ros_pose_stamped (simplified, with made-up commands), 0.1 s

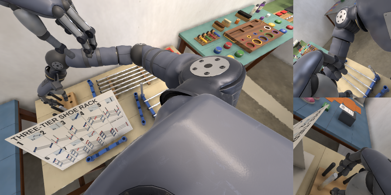R 554 55 217, -5 13 -99, 45 89 9, 32, tips 15 23 124, 24 70 125, 7 70 125, -10 40 66, -21 39 60. L 345 -105 512, -16 -8 -98, 74 65 -17, 32, tips 15 -23 124, 23 -70 125, 6 -70 126, -10 -40 66, -21 -39 59. Base. Head -50 63. Camera 91 -48 683, 29 -35 -89, -77 -64 0
right_pose: {position: {x: 0.5541, y: 0.0553, z: 0.2171}, orientation: {x: -0.231, y: -0.971, z: -0.057, w: 0.037}}
right_gripper: {position: 0.0318}
right_thumb: {thumb_x: 0.0147, thumb_y: 0.0233, thumb_z: 0.1244}
right_index: {index_x: 0.0239, index_y: 0.0703, index_z: 0.1253}
right_middle: {middle_x: 0.0066, middle_y: 0.0699, middle_z: 0.1253}
right_ring: {ring_x: -0.0101, ring_y: 0.0400, ring_z: 0.0661}
right_little: {little_x: -0.0215, little_y: 0.0389, little_z: 0.0597}
left_pose: {position: {x: 0.3449, y: -0.1046, z: 0.5120}, orientation: {x: -0.411, y: -0.907, z: 0.068, w: 0.059}}
left_gripper: {position: 0.0322}
left_thumb: {thumb_x: 0.0145, thumb_y: -0.0231, thumb_z: 0.1243}
left_index: {index_x: 0.0235, index_y: -0.0703, index_z: 0.1254}
left_middle: {middle_x: 0.0058, middle_y: -0.0702, middle_z: 0.1256}
left_ring: {ring_x: -0.0098, ring_y: -0.0400, ring_z: 0.0657}
left_little: {little_x: -0.0212, little_y: -0.0393, little_z: 0.0593}
base: {forward: 0.0000, left: 0.0000, turn_left: 0.000}
head: {pan: -0.871, tilt: 1.100}

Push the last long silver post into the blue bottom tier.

right_pose: {position: {x: 0.5665, y: 0.0797, z: 0.2060}, orientation: {x: -0.185, y: -0.979, z: -0.081, w: 0.009}}
right_gripper: {position: 0.0317}
right_thumb: {thumb_x: 0.0150, thumb_y: 0.0240, thumb_z: 0.1247}
right_ring: {ring_x: -0.0102, ring_y: 0.0402, ring_z: 0.0655}
right_little: {little_x: -0.0206, little_y: 0.0390, little_z: 0.0597}
left_pose: {position: {x: 0.3446, y: -0.1051, z: 0.5120}, orientation: {x: -0.411, y: -0.907, z: 0.069, w: 0.059}}
left_gripper: {position: 0.0326}
left_thumb: {thumb_x: 0.0146, thumb_y: -0.0226, thumb_z: 0.1242}
left_middle: {middle_x: 0.0058, middle_y: -0.0703, middle_z: 0.1256}
left_ring: {ring_x: -0.0099, ring_y: -0.0401, ring_z: 0.0657}
left_little: {little_x: -0.0209, little_y: -0.0393, little_z: 0.0594}
base: {forward: 0.0002, left: 0.0000, turn_left: 0.000}
